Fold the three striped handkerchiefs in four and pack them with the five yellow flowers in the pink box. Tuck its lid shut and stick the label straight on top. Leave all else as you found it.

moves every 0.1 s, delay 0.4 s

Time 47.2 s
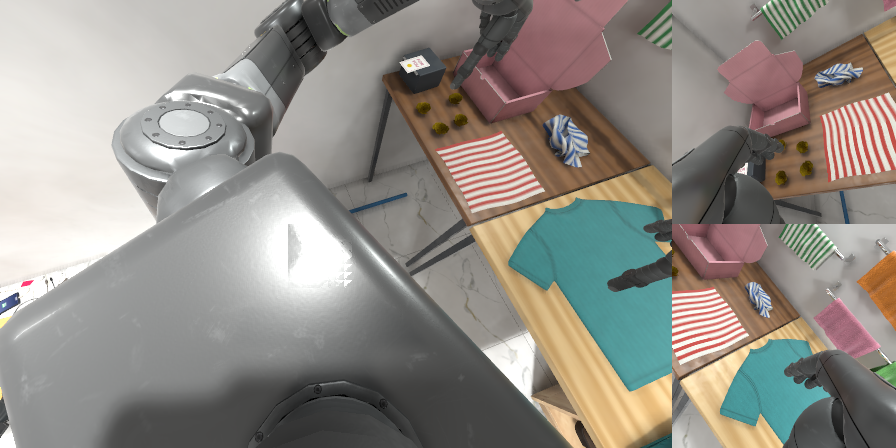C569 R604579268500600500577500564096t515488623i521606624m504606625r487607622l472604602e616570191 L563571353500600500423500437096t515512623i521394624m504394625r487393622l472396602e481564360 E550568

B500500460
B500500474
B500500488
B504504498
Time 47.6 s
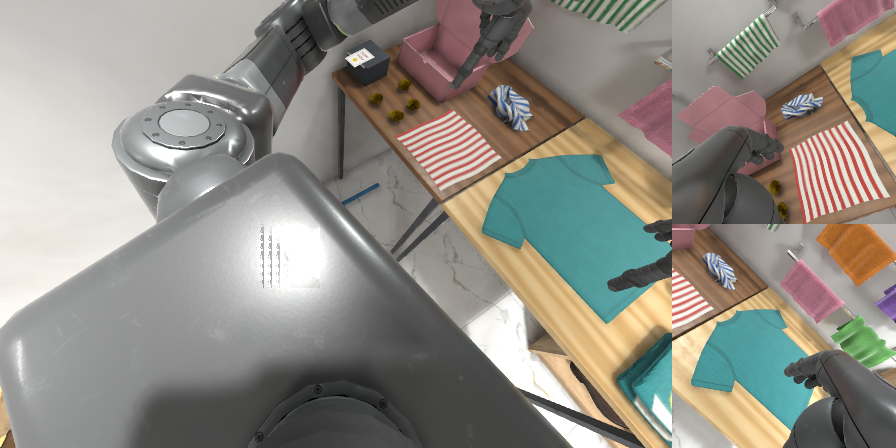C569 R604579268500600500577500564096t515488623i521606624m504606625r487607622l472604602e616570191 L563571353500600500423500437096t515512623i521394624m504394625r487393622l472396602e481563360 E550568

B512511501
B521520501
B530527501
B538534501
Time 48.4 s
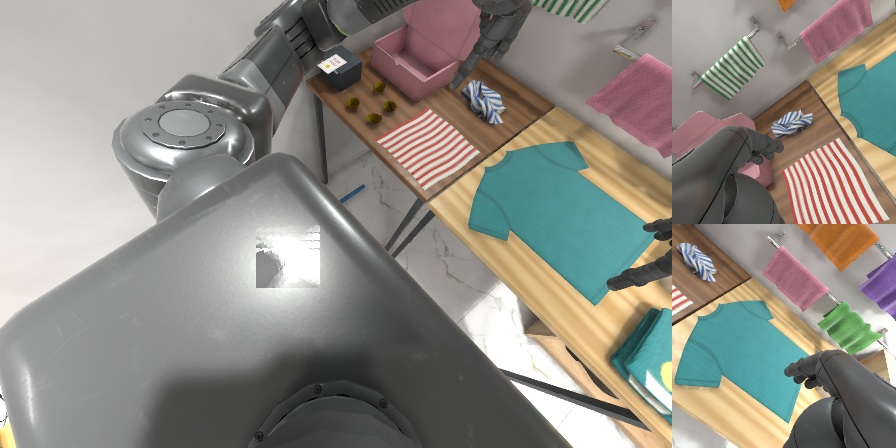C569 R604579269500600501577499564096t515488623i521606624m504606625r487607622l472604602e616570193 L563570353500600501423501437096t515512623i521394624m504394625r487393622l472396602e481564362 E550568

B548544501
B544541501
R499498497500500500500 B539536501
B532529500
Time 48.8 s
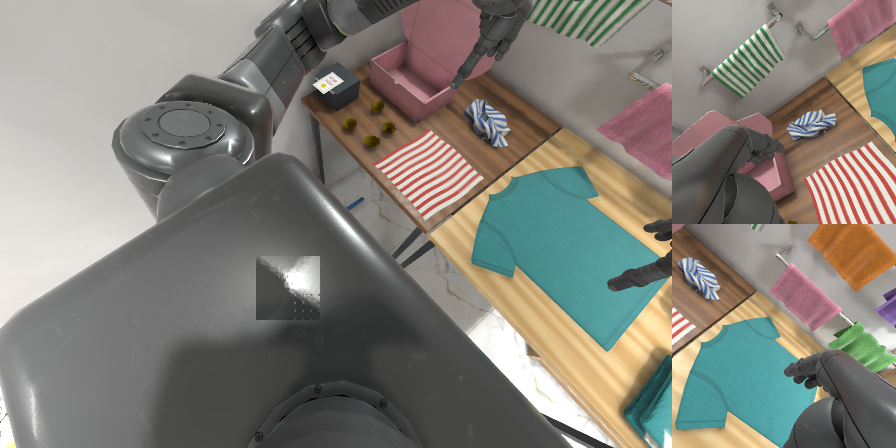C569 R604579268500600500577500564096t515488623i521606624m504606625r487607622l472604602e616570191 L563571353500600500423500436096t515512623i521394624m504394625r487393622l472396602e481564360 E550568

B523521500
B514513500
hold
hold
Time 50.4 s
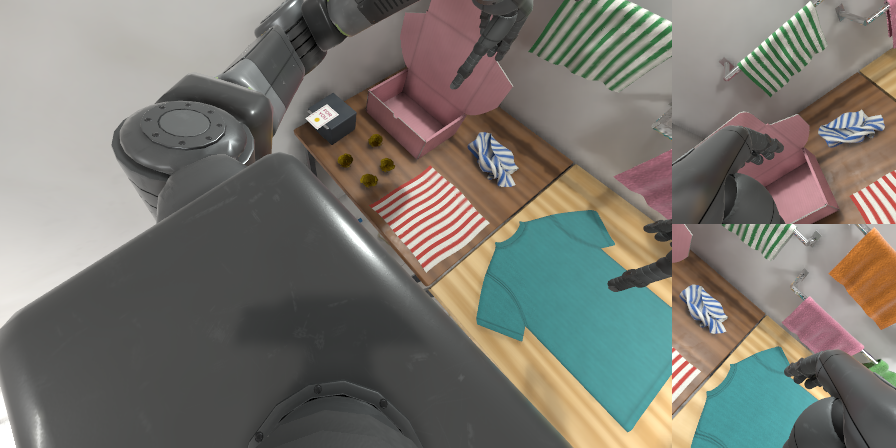C569 R604579268500600500577500564096t515488623i521606624m504606625r487607622l472604602e616570191 L563571353500600500423500437096t515512623i521394624m504394625r487393622l472396602e481564360 E550568

E412445
E386429
E377424
E386430
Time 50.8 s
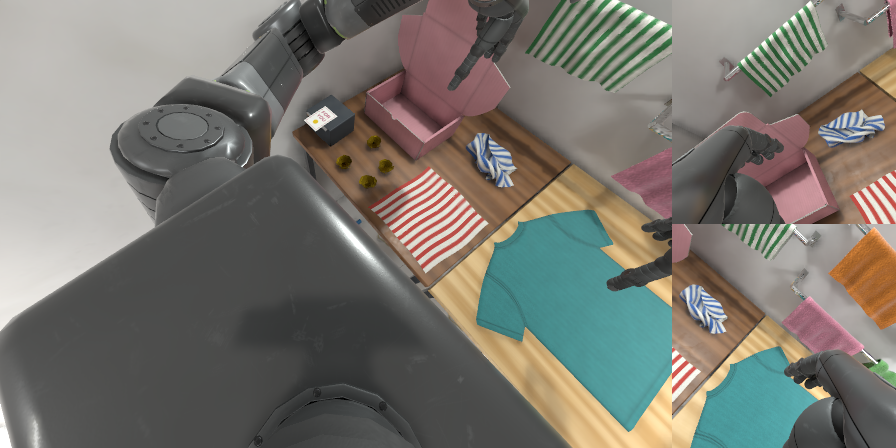C568 R603579270500600500576500565096t515488623i521606624m504606625r487607622l472604602e617570193 L561571354500600500424500435096t515512623i521394624m504394625r487393622l472396602e478564359 E549567

E413447
hold
hold
hold
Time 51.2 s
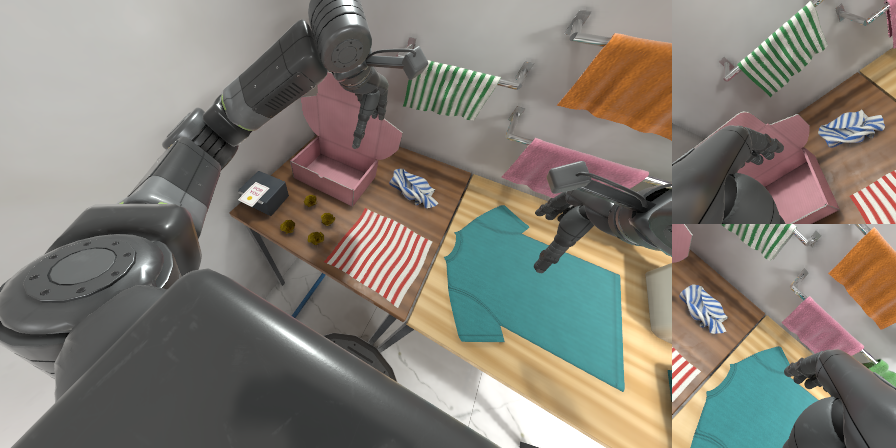C554 R581583304500600500544500590096t515488623i521606624m504606625r487607622l472604602e624574239 L509575364500600500456500410096t515512623i521394624m504394625r487393622l472396602e431568336 E525553

hold
hold
hold
hold
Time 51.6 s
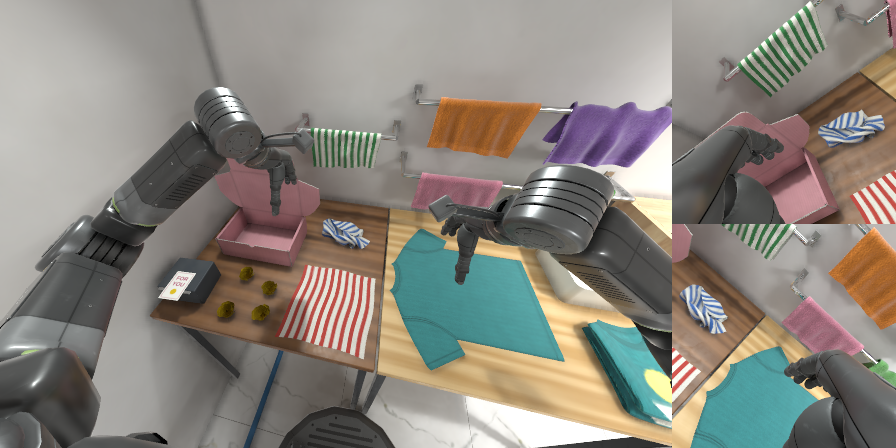C544 R556587322500600500516500599096t515488623i521606624m504606625r487607622l472604602e616578272 L470579358500600500484500401096t515512623i521394624m504394625r487393622l472396602e403572309 E509542

R494503496500499500500t500504501i500496501m500496500r500496500l500497502e502497500 L499505492500501500500t500496501i500504501m500504500r500505500l500503502
R488509493500498500500t500510501i500490501m500490500r500490500l500493504e502493501 L498513485500503500500t500490501i500510501m500510500r500510500l500507504
R481516489500497500500t500510501i500488501m500488500r500488500l500491504e502491502 L497522476500505500500t500490501i500512501m500512500r500512500l500509504
R476521487500496500500t500512500i500488500m500488500r500488500l501491504e500491504 L496528471500507500500t500488500i500512500m500512500r500512500l501509504
R472526486500495500500t500512500i500489500m500488500r500488500l500492503e497496506 L496534467500508500500t500488500i500511500m500512500r500512500l501508503
R471529486500494500500t500512500i500489500m500488500r500488500l500491502e491506507 L496537467500508500500t500488500i500511500m500512500r500512500l500509502
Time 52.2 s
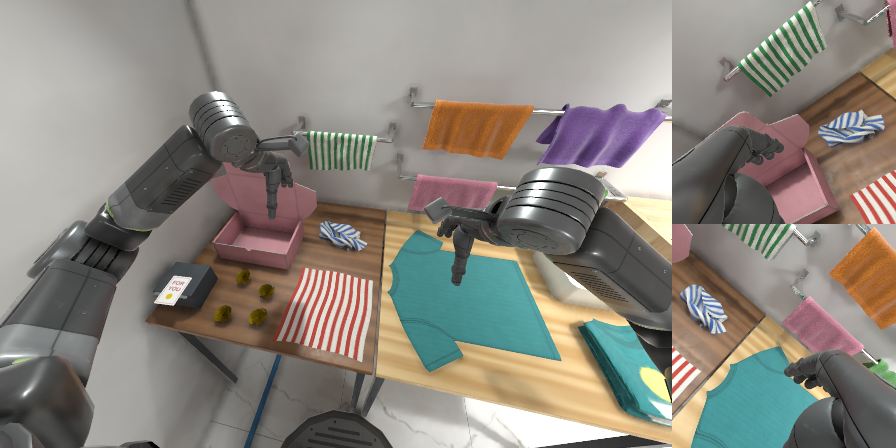C544 R555588322500600500515500599096t515489623i521605625m504605625r487606622l472604603e616578273 L469580357500600500485500401096t515511623i521395625m504395625r488394622l472396603e402572308 E508542

R472531486500494500500t500513500i500489500m500488500r500488500l500487501 L496538468500508500500t500487500i500511500m500512500r500512500l500513501
R474532486500495501500t500512500i500489500m500488500r500488500l500486500 L496539469499508500500t500488500i500511500m500512500r500512500l500513500
R475533487500495501500t500510500i500495500m500493500r500495500l500494500 L497539471499508500500t500490500i500505500m500507500r500505500l500506500
R476534488500495500500t500502500i500494500m500495500r500495500l500495500 L497539473500508500500t500498500i500505500m500505500r500505500l500505500
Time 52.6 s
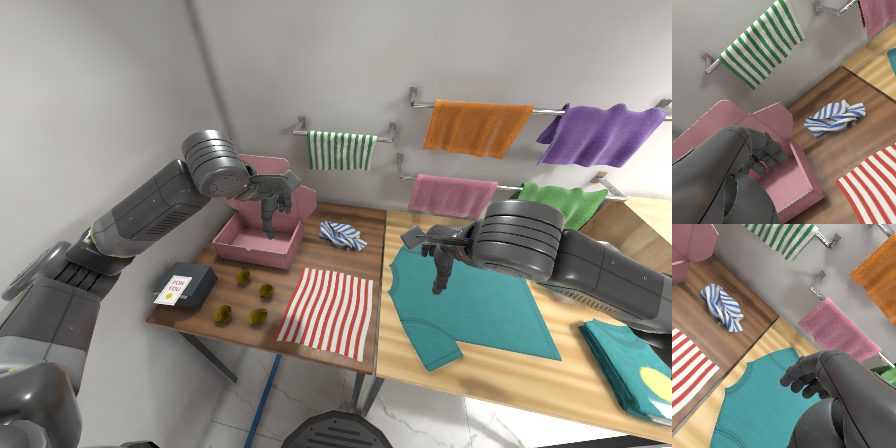C543 R546596318500600500509500600070t515504624i521588626m504590625r488590622l472593608e616574275 L467590347500600500476500403070t515496624i521411626m504410625r488410622l473407608e394578301 E508542

R476535489500494500500t500502500m500497500r500497500 L498539475500508500500t500498500i500504500m500503500r500503500
R477536489500494500500t500503500m500498500 L498540477500508500500t500498500m500501500r500503500
R479536490500495500500t501515497i500492498m500495499e489520498 L498540480500508500500t501484497i500508498m500504499
R481537491500495500500t500502500i500499500m500499500r500499500e489519497 L498541482500508500500t500498500i500502500m500501500
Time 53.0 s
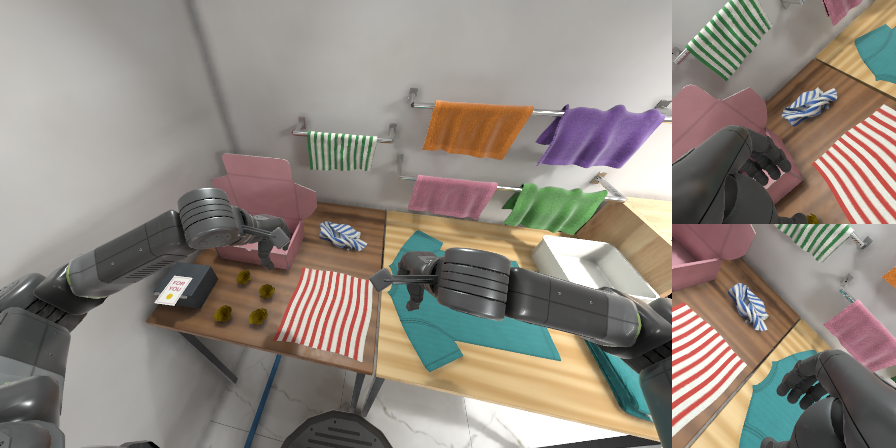C543 R536609313500600500502500600042t515518624i521576626m504575625r488576622l472577609e611582277 L466606335500600500466500406042t515482624i521424626m504425625r488424622l473422609e386583289 E508542

R481538492500496501500i500502500e489520496 L499541483500506500500i500499500
R482540493500497501500i500504501e487524493 L499543485500504500500i500496501
R482541494e485527489 L499543486500502500500
R484542494e485526488 L499543488
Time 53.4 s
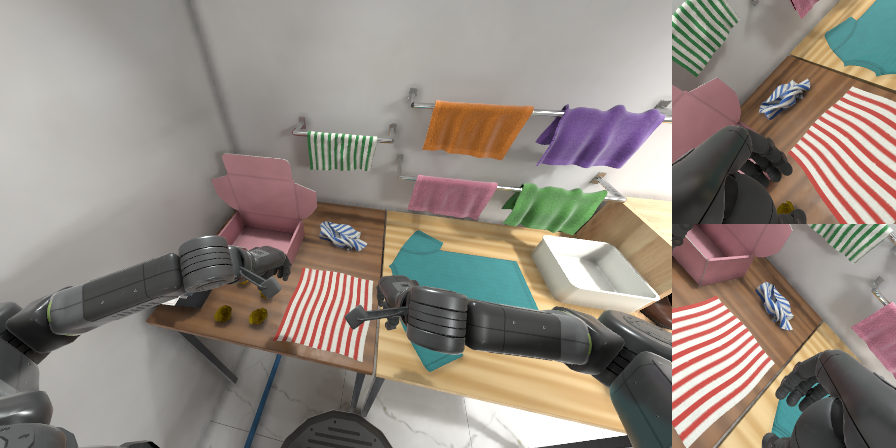C543 R526623309501600500494500600032t515524624i521570625m504572625r488573622l473575609e605591277 L465622327500600500456500410033t515476624i521430625m504427625r488427622l473425609e380585279 E508542

R485543494501500500500t500499500e486522489 L499542489
R488541495 L500541491
R491533497 L500533494
R494525498 L500524496
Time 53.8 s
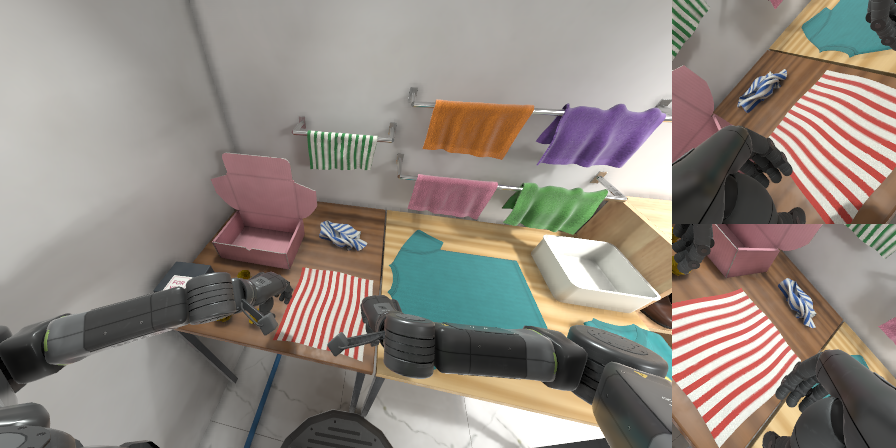C543 R519639307500600499490501600034t515523624i521572626m504572625r488572622l473575609e600600275 L464639321500600500450500413034t515478624i521428625m504428625r488427622l473425609e377588272 E508542

R497513499 L501512498
R499504500 L501504499
L501499501500500500500
hold
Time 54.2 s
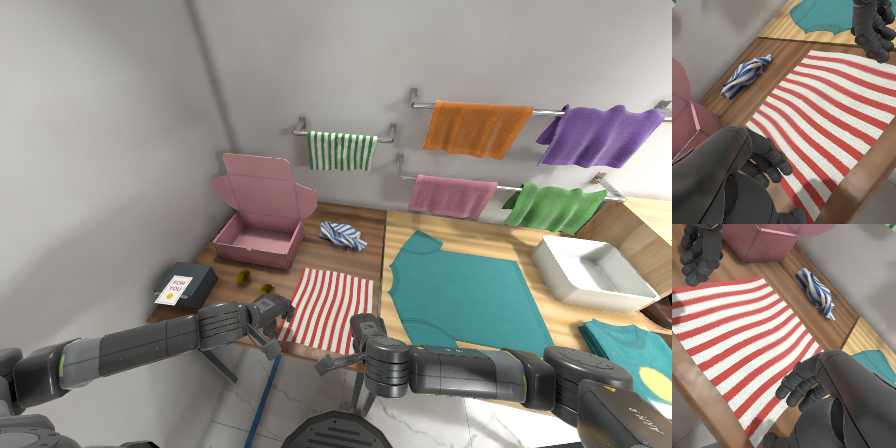C543 R514655305500600500490500600035t515522624i521572626m504572625r488572622l473575609e595608271 L463655317500600500450500413035t515478624i521428626m504428625r488427622l473425609e379593267 E508542

hold
hold
hold
R502499500
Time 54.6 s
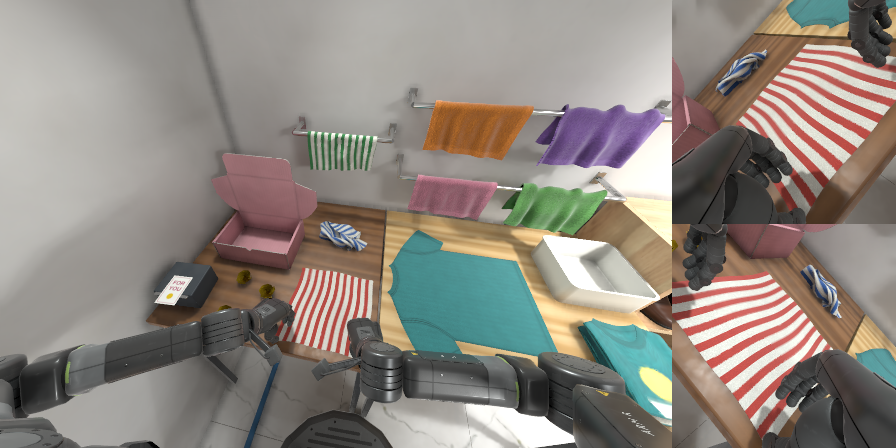C543 R512658305500600500490500600035t515522624i521572626m504572625r488572622l473575609e594609270 L463659316500600500450500413035t515478624i521428626m504428625r488427622l473425609e379595266 E508542

hold
L501499500
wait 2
R501504501 L501503500
R501509502501500500500 L501508500501501499500
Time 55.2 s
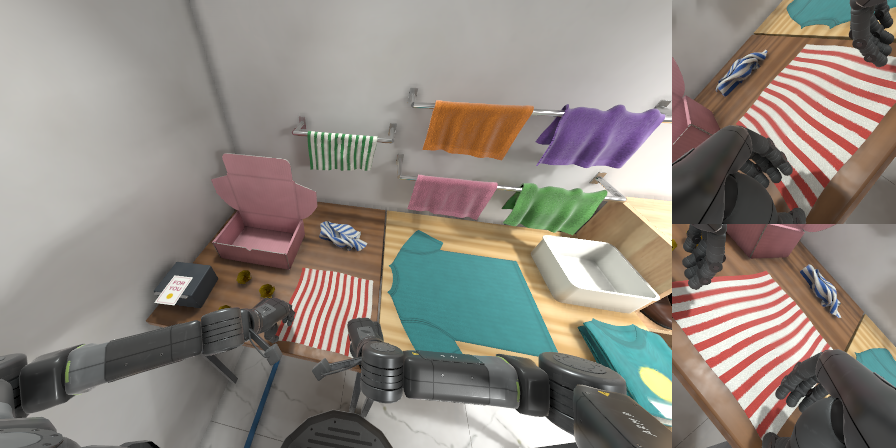C543 R513658305500600500490500600035t515522624i521572626m504572625r488572622l473575609e594609270 L463658317500600500450500413035t515478624i521428626m504428625r488427622l473425609e379595266 E508542

R502513502 L501512500
R501511502502499501500 L501511500502500499500
R501507501 L502507500
R501503500
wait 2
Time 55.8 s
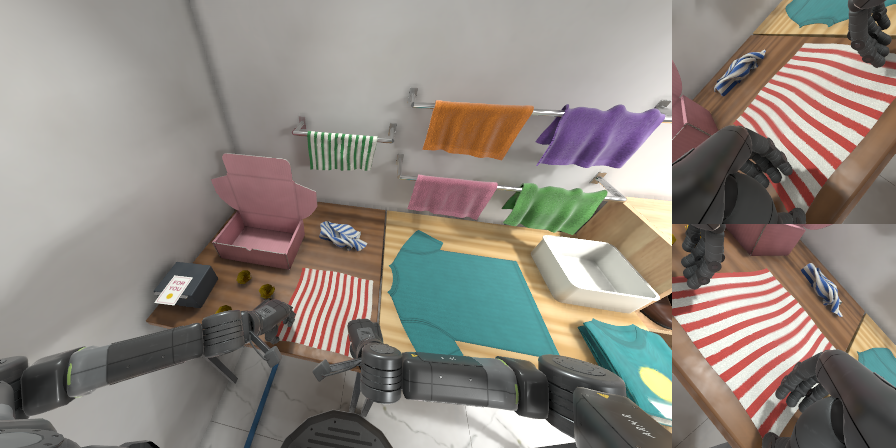C543 R513661305500600501490499600035t515522624i521572626m504572625r488572622l473575609e594610269 L463661317501600501449501414035t515478624i521428626m504428625r488427622l473425609e379595266 E508542

hold
L500500500
R501501500 L500501500
R501502500 L501502500
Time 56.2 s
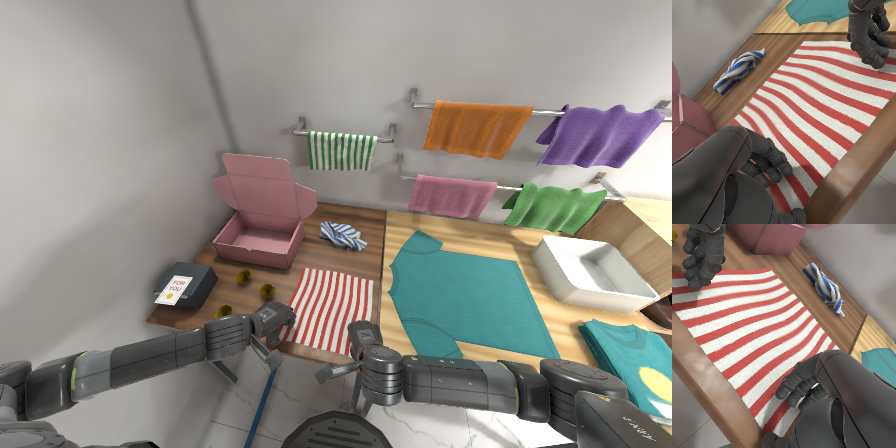C543 R513663306499600502489498599035t515522624i521572626m504572625r488572622l473575609e595611268 L464663317501600502450503414035t515478624i521428626m504428625r488427622l473425609e380597265 E508542

R501503500 L501502500
R501502500 L501503500
R501503500 L500503500
L501503500
R501502500
hold
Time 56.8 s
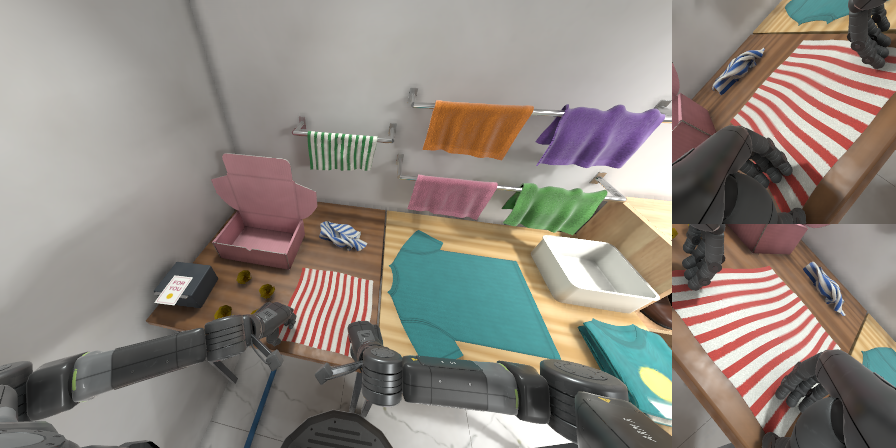C543 R513664306499600502489498599035t515522624i521572626m504572625r488572622l473575609e595611268 L464664317501600502450503414035t515478624i521428626m504428625r488427622l473425609e380597265 E508542

hold
Rt500504500i500494500m500495500r500495500l500495500 Lt501495500i500506500m500505500r500505500l500505500
L500502500
Ri500494500m500495500r500495500l500495500 Li500506500m500505500r500505500l500505500
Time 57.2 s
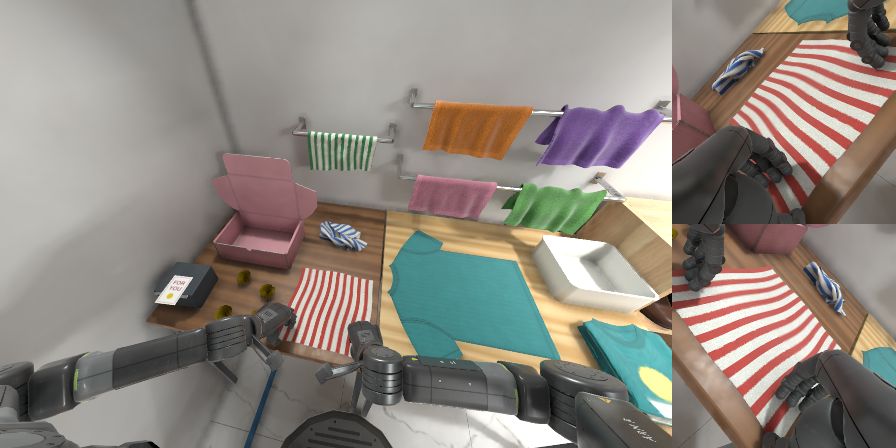C543 R513664306499600502489498599035t515522624i521572626m504572625r488572622l473575609e595611268 L464664317501600502449503414035t514478624i521428626m504428625r488427622l473425609e380597265 E508542

Rt500505500i500494500m500495500r500495500l500495500 Lt501494500i500506500m500505500r500505500l500505500
Ri500494500m500495500r500495500l500495500 Li500506500m500505500r500505500l500505500
Rt501506500i500494500m500495500r500495500l500495500 Lt501494500i500506500m500505500r500505500l500505500
R501502502t501507500i500494500m500495500r500495500l500495500 L501501502t501492500i500506500m500505500r500505500l500505500
Rt501507500i500494500m500495500r500495500l500495500 Li500506500m500505500r500505500l500505500
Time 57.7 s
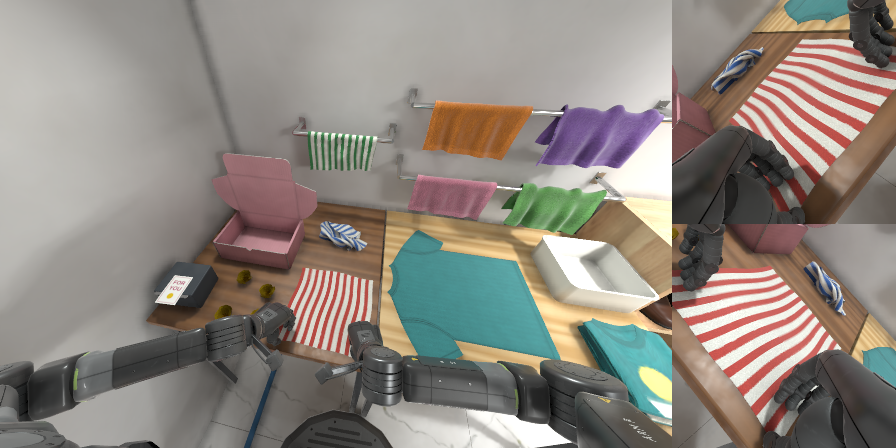C543 R513664306499600502489498599028t514523624i521566626m504567625r488568622l473570609e595611268 L464664317501600502449502414028t514477625i521434626m504433625r488432622l472430609e380597265 E508542

Rt501508500i500493500m500495500r500495500l500495500 Lt500492499i500506500m500505500r500505500l500505500
Rt500509499i500493499m500495500r500495500l500495500 Lt500492499i500507499m500505500r500505500l500505500
R501501501t500510499i500493499m500495500r500494500l500495500 Lt500492499i500507499m500505500r500505500l500505500
Rt500510499i500494499m500495500r500494500l500495500 L500501501t500494500i500506499m500505500r500505500l500505500
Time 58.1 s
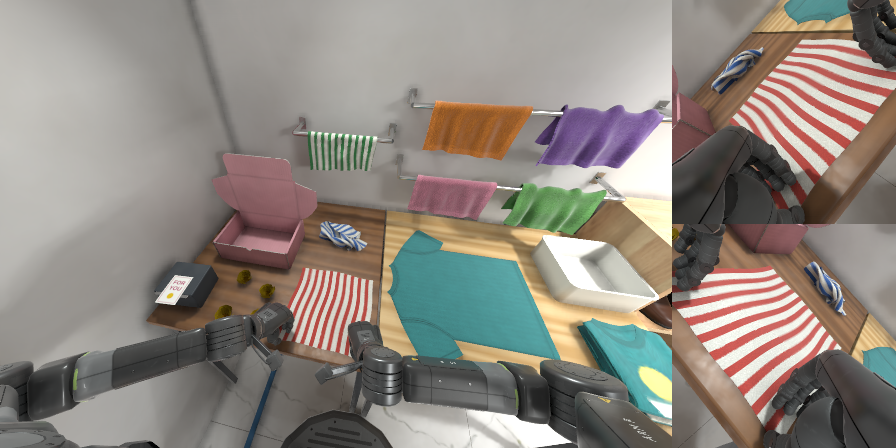C543 R513664306499600502489498599020t514525625i521559626m504561625r488561622l472564609e595611268 L464664317501600502449502414019t515474625i521441626m504439625r488438622l472436609e380597265 E508542

R501501501t500507500m500494500r500494500l500495500 Lt500494500i500504499m500505500r500505500l500505500
R501502501t500506499m500494499r500494500l500495500 L500502501t500494500m500506500r500506500l500505500
R501502501t500508499l500495500 Lt500493499r500505500l501505500
Rt501509500m500497500 Lt500491499m500504499
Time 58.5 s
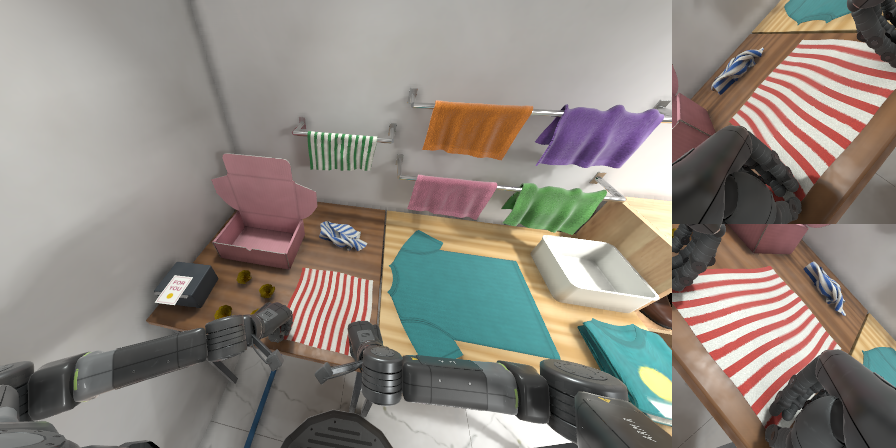C543 R513664306499600502489498599006t515532625i521551625m504555626r488555622l472557609e595611268 L464664317501600502449502414003t515466625i521449625m504445626r488445622l472443609e380597265 E508542

Rt501508499 Lt500491499
Rt501509498 Lt500491499l500501500
Rt502522492i499490496m500495497 Lt501487495i499505498m500504498
R501502502t504537483i497482491m501491494 L500502501t503470487i498515493m501509495
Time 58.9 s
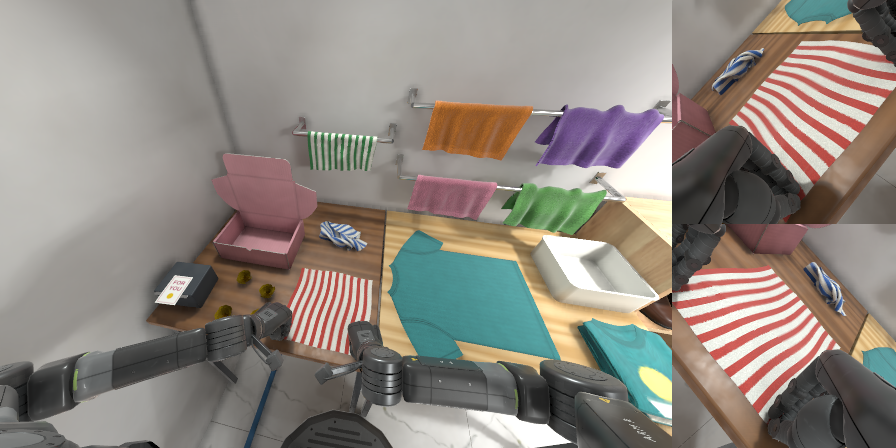C543 R513664306499600502489498599000t514537625i521548625m504548625r487548622l472551609e594611268 L464664317502600502449503414000t515463626i521452625m504451626r488451622l472449609e380597265 E508542

Rt507547473i496475486m502488492 Lt505456476i497523488m502513493
R501501501t507544474m502489493 Lt506456474i497526486m502513492
Rt507539476i495476487 L500502500t507459475m502510494
R501501500 Lt508465478
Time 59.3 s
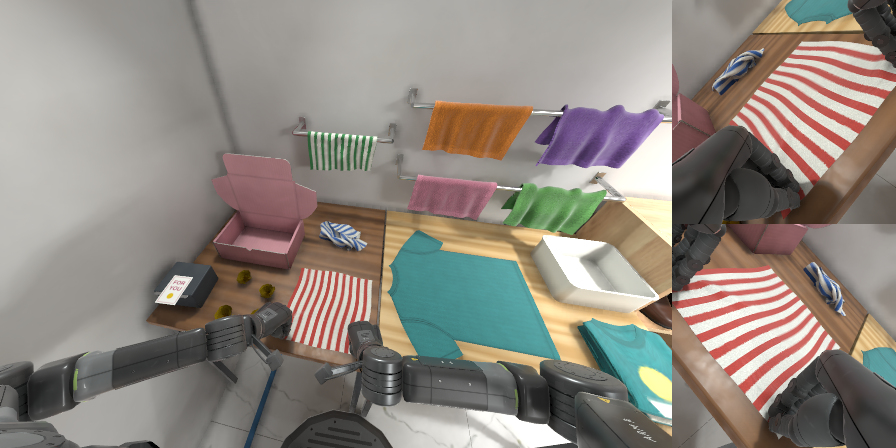C543 R513664306499600502489498599000t514541625i522549625m504547626r488547622l472549609e594611268 L464664317502600502449503414000t515460626i521450625m504452626r488453622l473451609e380597265 E508542

hold
hold
L500502500
hold
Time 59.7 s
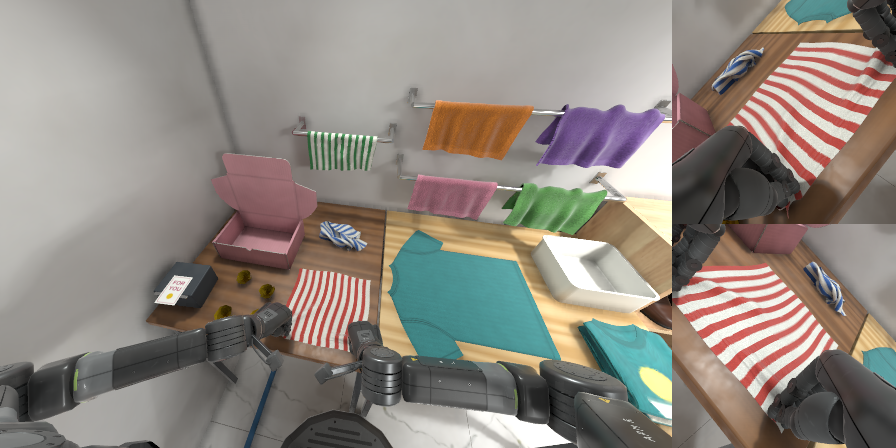C543 R513664306499600502489498599000t514550623i522549625m504547625r488547622l472549609e594611268 L464664317502600502449503414000t513448622i522450625m503456624r488453622l472451609e380597265 E508542

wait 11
Lm502509495
hold
Lt507469479
Lm501510494
hold
hold
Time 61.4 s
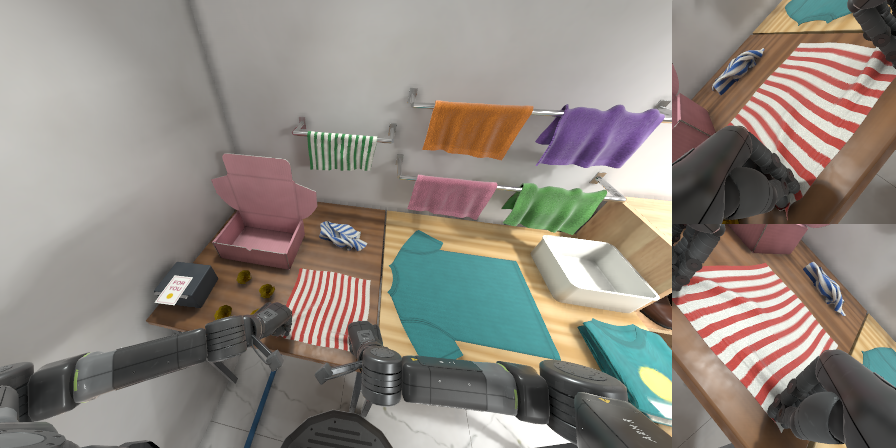C543 R513664306500600502489497599000t514550623i522549625m504547625r488547622l472549609e594611268 L464664317502600503449503414000t513445621i522450625m503456624r488453622l472451609e380597265 E508542

hold
hold
hold
hold
Lm501509494
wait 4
Li496525487
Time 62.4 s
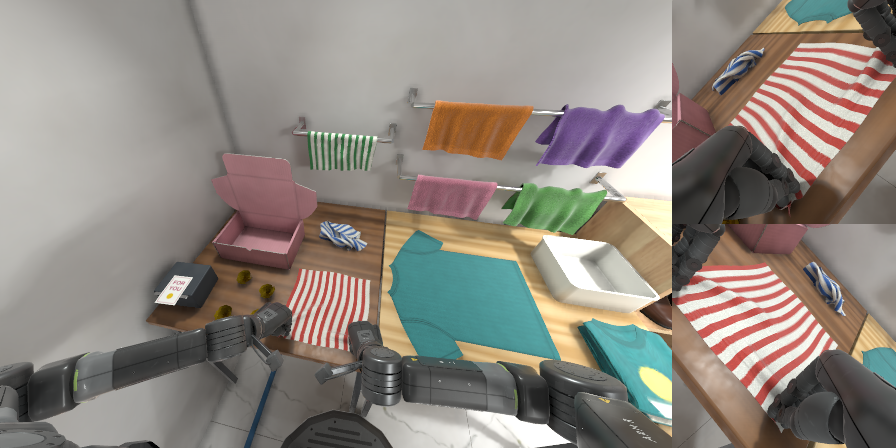C543 R513664306500600502489497599000t514550623i522549625m504547625r488547622l472549609e594611268 L464664317502600503449503414000t514445621i522450625m504456624r488453622l472451609e380597265 E508542

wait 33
R501499500 L500499500
R501496500 L500496500
R501491501500501500500 L501492501
R501488502 L501487502
R501486503 L502485503
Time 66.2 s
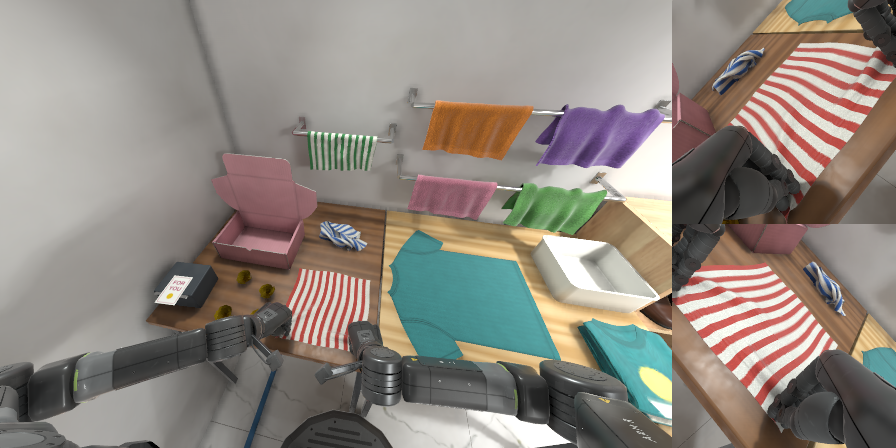C543 R513664306500600502489498599000t514550623i522549625m504547625r488547622l472549609e594611268 L464665317502600503450503414000t513445621i522451625m505460621r488453622l472451609e380597265 E508542

R501486504 L502485503
R502486505 L502487505
R502488506t501493501i499502501m500503501r500504500l500504500 L502488505t501512503i500499500m499489504r500496500l500496500
R502490506t500493501i500502501 L502490506
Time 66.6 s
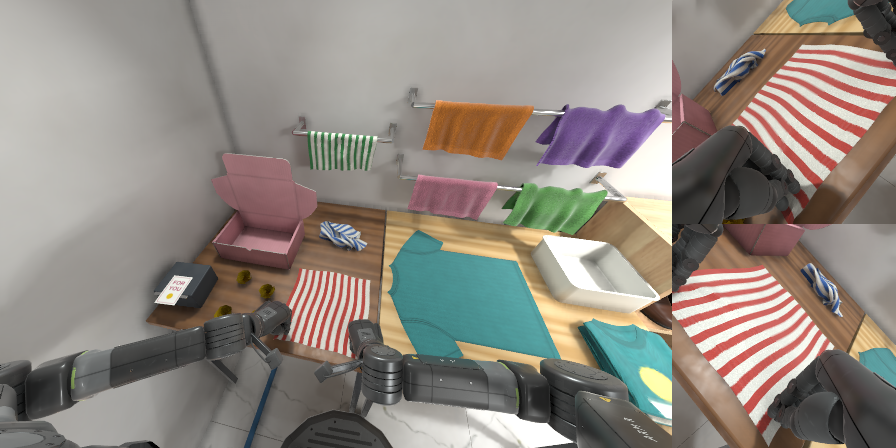C543 R513662306500600502490498599000t514550623i522549625m504547625r488547622l472549609e595611268 L464662317501600502450503414000t513444621i522451625m505460621r488453622l472451609e380596265 E508542

R502493505t500494500m499503501l500503500 L502492504t500512502i500499500r500497500
R501496503m499503501 L501496503t500503500i500505499m498491505
R501498501t500498500 Lt499505500i500503499
Rt500500499 L500499500t499507501i500501500m497490506
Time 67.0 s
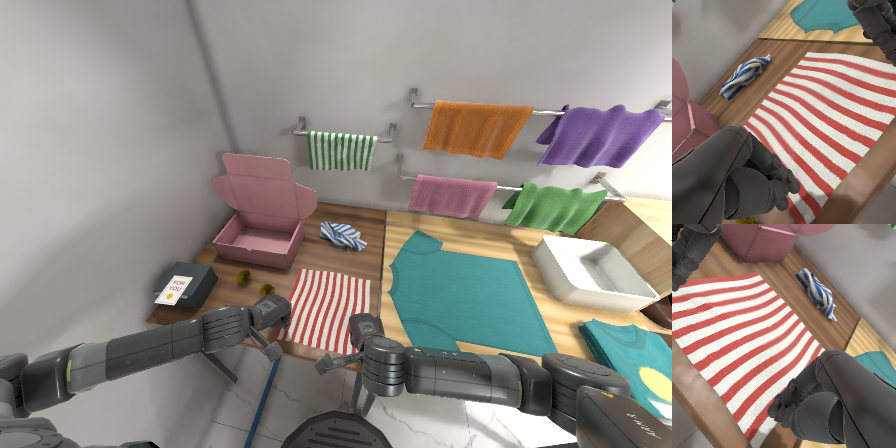C543 R513657308500600502490498599000t514549623i522550625m504548625r488547622l472550609e595609270 L464657319501600502450503414000t513445621i522450626m505460620r488452622l473450609e379595267 E508542

Rt501502499i500498500m500501500 Lt498507501
Rm500499499 Li501500500
hold
Lt498507501i501499500m496489507
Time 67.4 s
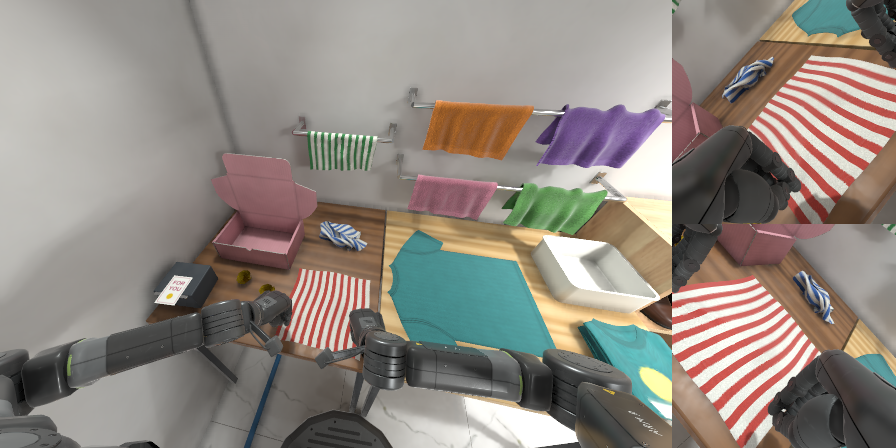C543 R514655309500600502490498599000t514544623i523551626m503550626r488551622l472553609e595608270 L464655320501600502450503414000t514447620i524450626m505460619r488449622l472447609e379594268 E508542

Lt497507501
hold
Rt501501499 Li501497501
Lt496506501m495488508
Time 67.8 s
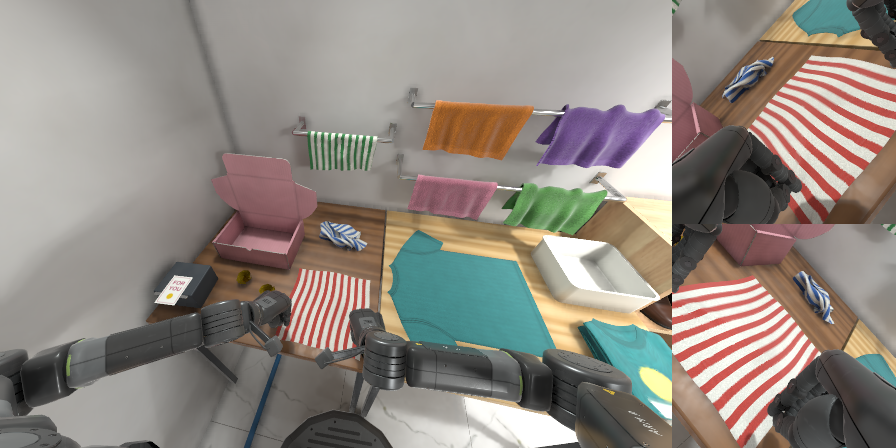C543 R514655309500600502490498599000t513544623i523550626m503550625r488551622l472553609e595608270 L464655320501600502450503414000t514448619i524451625m505461619r488449622l472447609e379594268 E508542

Rt501502499 Li502497501
Rt501502499i501500500 Lt495507501i502497501m494488508
R500501501t501496501i501506502m500504501r500506500l499505501 L501501501499500501500t495513502i503492502m494484508r500495500l499495501
R499503501499500500500t500484501i501516502m500515501r500511500l498514501 L500502502t494525503i502483503m494472509r499487501l498487501
R498505502498500500500t500476501i501524502m500520501r500523501l499518500 L500504504498500501500t494532503i502479503m494466509r499480500l499481500
R498506502498500499500t500480500i500520500m501513499r500517500l501517499 L499506504498500501500t497525502i500482502m497478502r499483500l501487499
R498508502498500499500t501489500i499509498m501510499r500510499l502509499 L500507504498500501500t501512501i498488500m499489500r500492499l501492499
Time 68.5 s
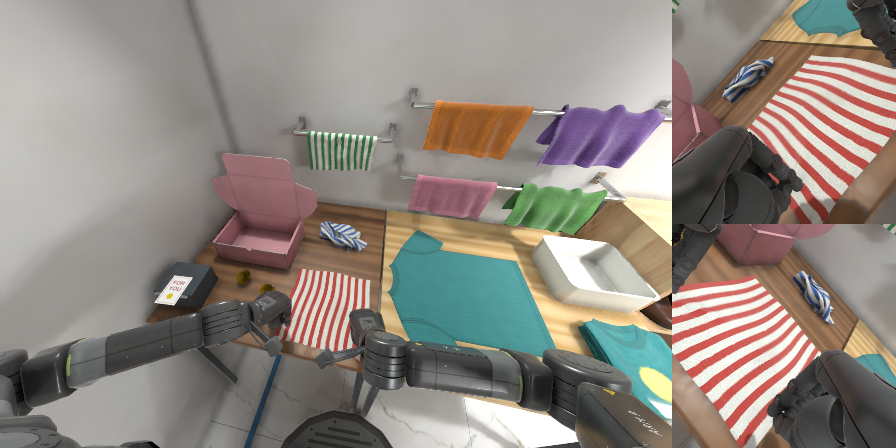C543 R514655309500600502490498599000t513544622i523550626m503550625r488551622l472553609e595608270 L464655320501600502450502414000t515449617i526449626m505462619r488449622l472447609e379594268 E508542

R499509501498500500500i498504498r500503499l501505500e497500503 L500508502498500502500t502504502i498493499m499495500r501497499l501495499
R500509500t501500501 L501508501t502500502i498492499m500497500
R501508500l500501500 L501509500t502499502i498493499r501499500
R501508500500500500500 L501509500t502499501i498497499
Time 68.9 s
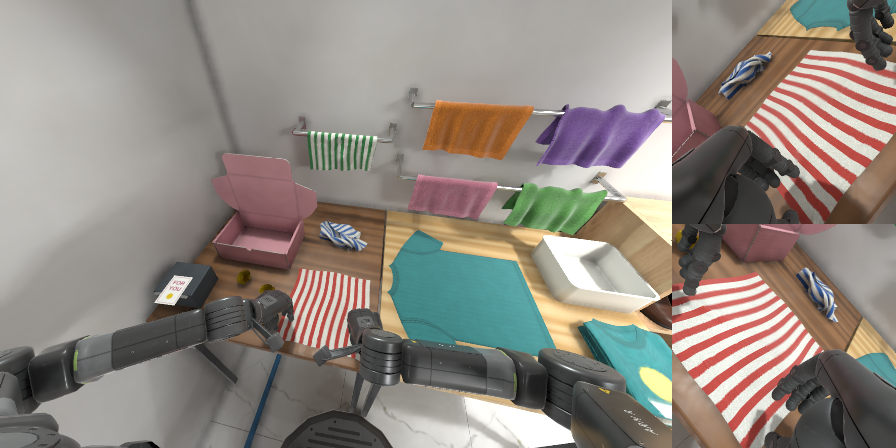C543 R513657310501600500490500600034t514521623i524572628m503568626r487572622l472573609e594609271 L464657321500600499449499414033t510479620i526432629m499430627r486428622l472429609e380595269 E508542

R501508500i499499499 L501508499i498501498r501500500
R500507500 L501506499i499503498
R500505500 L500505500t501499501
hold
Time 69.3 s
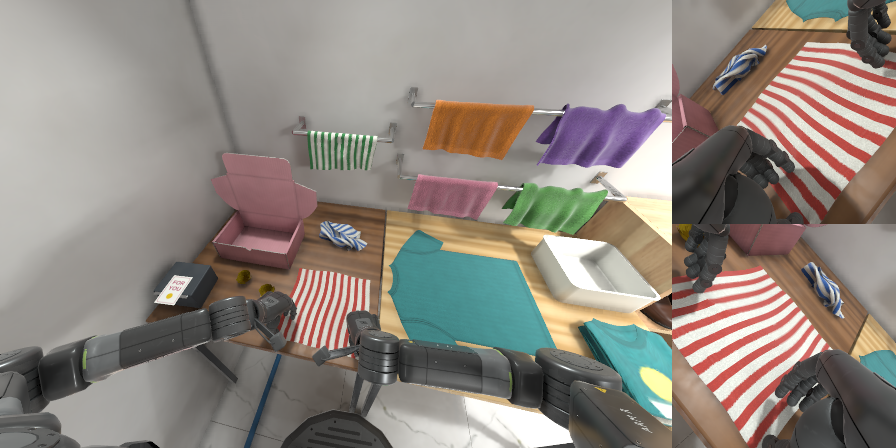C543 R512661310500600499490501600038t515520624i522574626m504573625r487574622l473576609e593609271 L464661322498600498450497414040t512481623i523424628m499426627r487427621l472425609e381596269 E508542

Lm501500499
Li499500499m502500499
Lt501500500
hold
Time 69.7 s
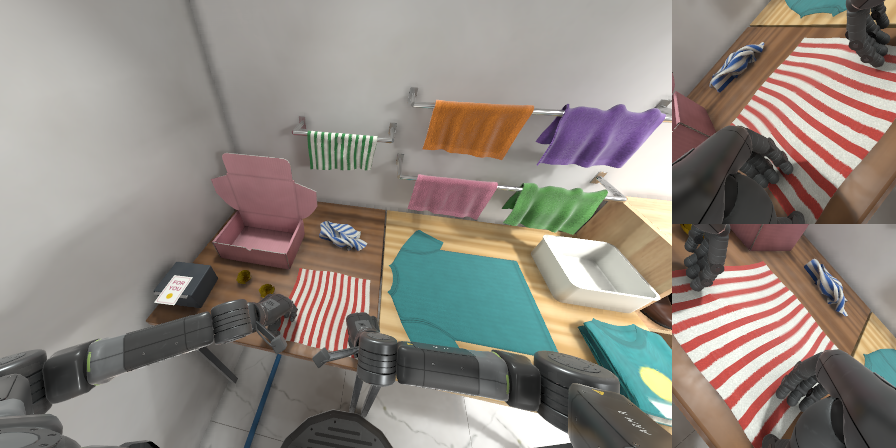C543 R512663310501600498490502600037t515520624i521573625m504573625r487574622l473576609e593610270 L464663322498600498450497414038t514480624i522427626m500426627r487426621l472425609e382598269 E508542

R501500500 L501500500m501500500
R501502500 L501501500
R501503499 L501502500m501500499
R501503499 L501503499
R501504499 L501504499m502500499
